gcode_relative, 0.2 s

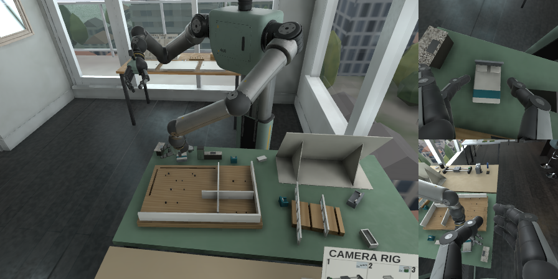R 521 -249 418, 61 60 -53, 70 -71 0, 19, tips 0 -19 145, 23 18 147, 0 18 147, -23 17 147. L 417 -115 40, -41 -44 -80, -74 67 2, 68, tips 0 45 145, 23 -101 131, 0 -41 146, -23 -103 129. Base. Camera 1057 698 868, -59 -55 -59, -67 74 -3

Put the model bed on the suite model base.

T1 G91 G1 X0.1 Y-0.3 Z-0.1
T2 G91 G1 X-0.1 Y0.1 Z-12.8 A0.0 B0.0 C0.0 S62.3
T2 M100 (thumb) 0.0 -2.5 -0.5
T2 M100 (index) 0.0 1.0 0.4
T2 M100 (middle) 0.0 6.7 -0.5
T2 M100 (ring) 0.0 1.1 1.9
